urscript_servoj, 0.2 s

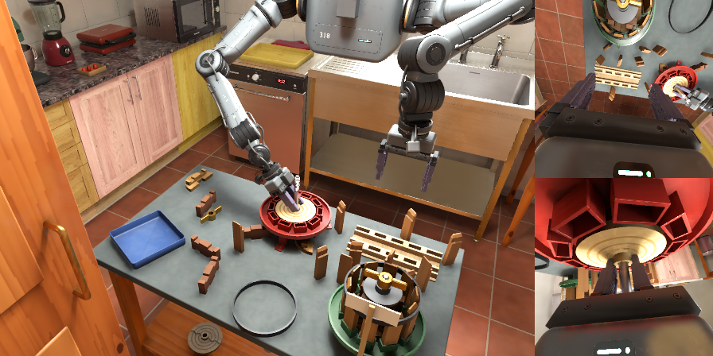R joints 50 33 -94 86 -31 1 38, 407 -5 902, 0 67 -74, -100 0 0, 28. L joints 117 40 -129 92 -69 20 -42, 536 312 1195, 0 0 -100, 0 -100 0, 94. Torso joints 770. Base. Camera 1353 395 1731, -72 -39 -58, -47 88 0
servoj([0.8699, 0.5678, -1.6369, 1.4941, -0.5401, 0.0224, 0.6571]) # right
rq_move(179) # right
servoj([2.0503, 0.7038, -2.2509, 1.6020, -1.2085, 0.3471, -0.7340]) # left
rq_move(0) # left
set_torso([0.770])
set_base([0.000, 0.000, 0.0000])

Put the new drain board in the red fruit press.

servoj([0.8545, 0.5497, -1.6438, 1.4502, -0.5246, 0.0363, 0.6355]) # right
rq_move(255) # right
servoj([2.0496, 0.7038, -2.2508, 1.6015, -1.2076, 0.3469, -0.7341]) # left
